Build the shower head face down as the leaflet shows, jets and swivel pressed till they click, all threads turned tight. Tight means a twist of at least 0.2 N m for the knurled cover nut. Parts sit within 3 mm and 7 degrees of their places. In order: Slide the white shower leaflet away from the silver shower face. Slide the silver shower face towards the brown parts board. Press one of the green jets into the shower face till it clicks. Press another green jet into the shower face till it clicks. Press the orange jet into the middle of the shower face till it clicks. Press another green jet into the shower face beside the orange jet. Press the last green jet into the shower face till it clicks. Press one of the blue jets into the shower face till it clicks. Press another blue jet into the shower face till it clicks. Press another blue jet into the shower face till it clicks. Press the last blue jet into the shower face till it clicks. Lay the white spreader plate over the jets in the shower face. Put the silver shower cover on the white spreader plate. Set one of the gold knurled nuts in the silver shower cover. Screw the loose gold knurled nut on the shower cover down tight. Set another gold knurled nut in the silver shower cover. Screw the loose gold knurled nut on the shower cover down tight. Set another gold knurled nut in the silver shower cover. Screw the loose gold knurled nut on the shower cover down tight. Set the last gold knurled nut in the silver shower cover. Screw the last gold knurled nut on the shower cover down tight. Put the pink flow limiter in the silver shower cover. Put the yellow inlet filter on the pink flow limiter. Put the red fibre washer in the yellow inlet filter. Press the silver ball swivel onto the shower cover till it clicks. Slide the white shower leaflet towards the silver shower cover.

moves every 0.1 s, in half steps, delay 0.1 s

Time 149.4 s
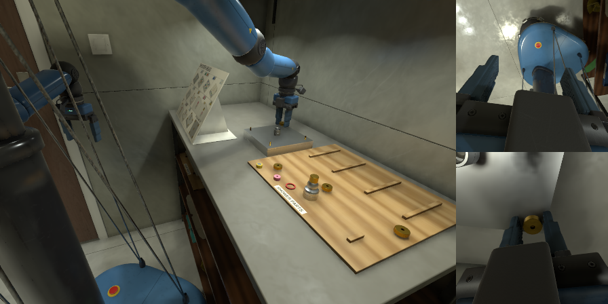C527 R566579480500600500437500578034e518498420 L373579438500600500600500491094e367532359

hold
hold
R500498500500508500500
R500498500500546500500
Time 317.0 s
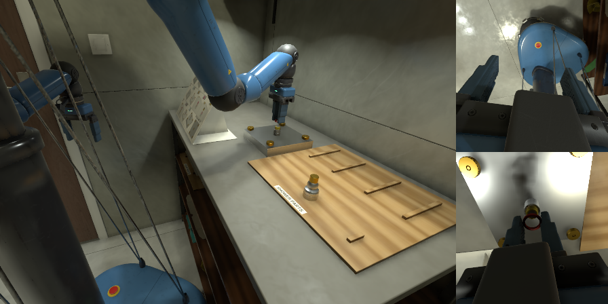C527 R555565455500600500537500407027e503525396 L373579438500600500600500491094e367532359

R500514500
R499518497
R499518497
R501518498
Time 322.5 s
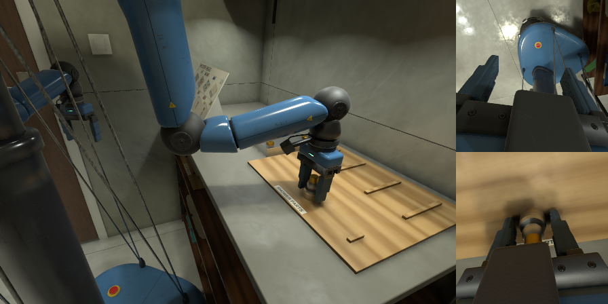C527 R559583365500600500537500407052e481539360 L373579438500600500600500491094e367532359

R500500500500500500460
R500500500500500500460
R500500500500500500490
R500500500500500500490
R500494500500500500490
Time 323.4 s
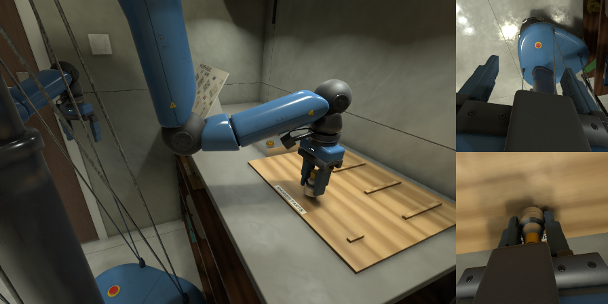C527 R559579365500600500537500407037e481539360 L373579438500600500600500491094e367532359

R502436530502500485500
R500438557502500485500
R497456581504500490500
R497476595505500496500
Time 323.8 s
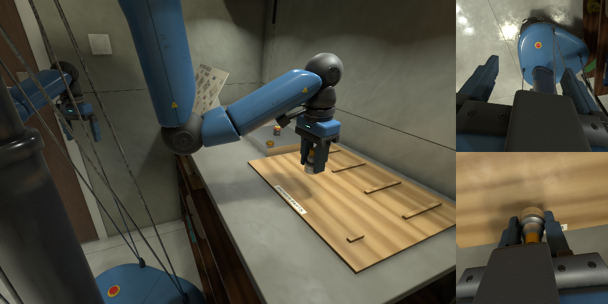C527 R559566377511599502537498407037e481539362 L373579438500600500600500491094e367532359

R497490602506500499500
R496500604
R493502604503500502500
R493500604504500505500
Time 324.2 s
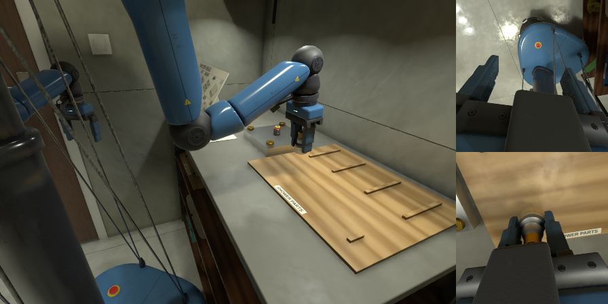C527 R558565400511599504537500407037e486538366 L373579438500600500600500491094e367532359

R493500604501500506500
R493500604500500507500
R494500603500500507500
R494500603497500508500
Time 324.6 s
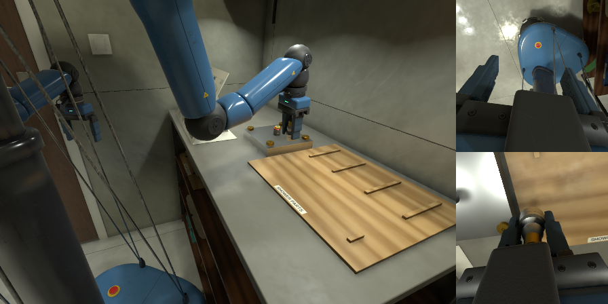C527 R557565420507600504537501407037e491536373 L373579438500600500600500491094e367532359

R493500602495500508500
R493500602496500507500
R494500600497500505500
R495498587
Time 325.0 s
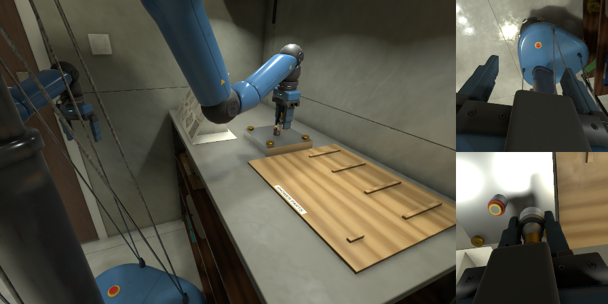C527 R555565443501600500537500407037e500531387 L373579438500600500600500491094e367532359

R496498563
R498498537
hold
R500498500
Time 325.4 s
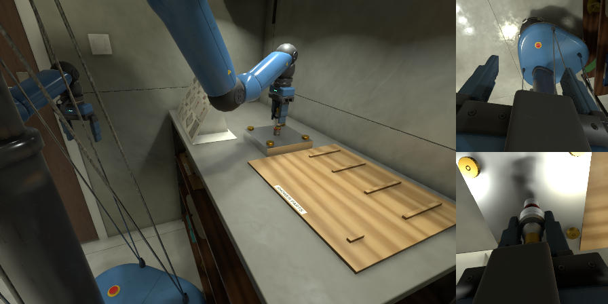C527 R554565455501600500537500407037e503525397 L373579438500600500600500491094e367532359

hold
hold
R500508500
R500516500
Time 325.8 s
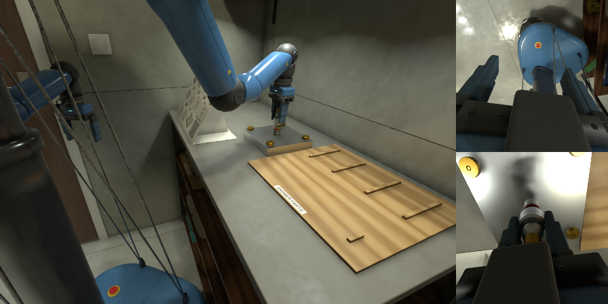C527 R554566455500600500537500407037e503526396 L373579438500600500600500491094e367532359

R500518500
R501516498
R501514498
R500512500
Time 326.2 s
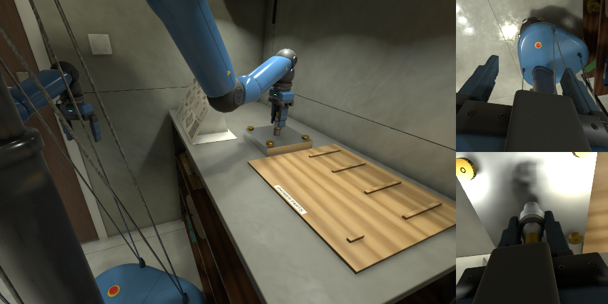C527 R555570455500600500537500407037e503526396 L373579438500600500600500491094e367532359

R499512502
R500510500
R500506500
hold
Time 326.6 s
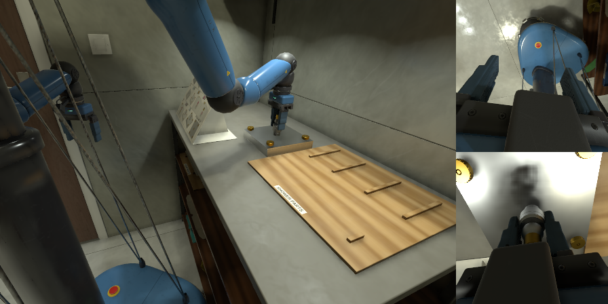C527 R555572455501600500537500407037e502526395 L373579438500600500600500491094e367532359

hold
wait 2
R500508500
R500516500
R498524499
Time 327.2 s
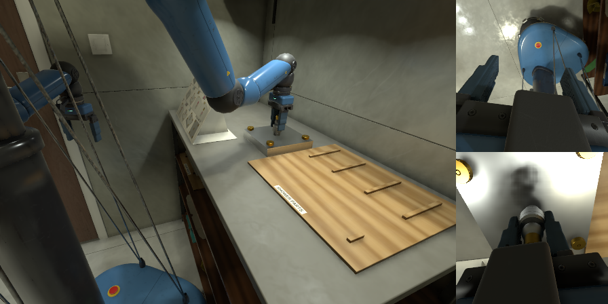C527 R555573455501600500537500407037e502526396 L373579438500600500600500491094e367532359

R499534497499500502500
R500534500
R498530499498500503500
hold
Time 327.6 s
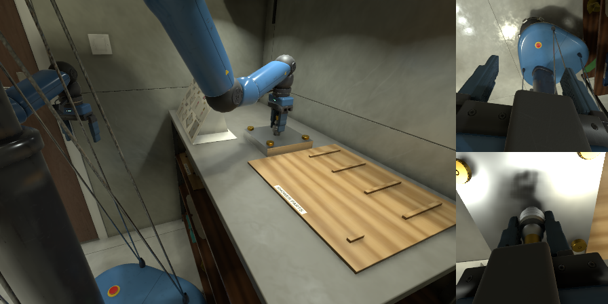C527 R555574455501600500537500407038e503526396 L372579437500600500600500491094e367532359

hold
hold
R500512500
R500502500499502502513
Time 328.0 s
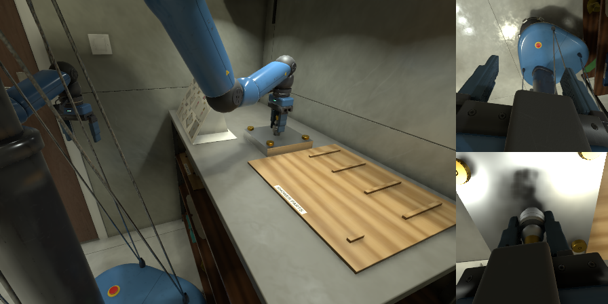C527 R555574455501600500538500407037e503526396 L372579437500600500600500491094e367532359

R500500500
hold
hold
hold
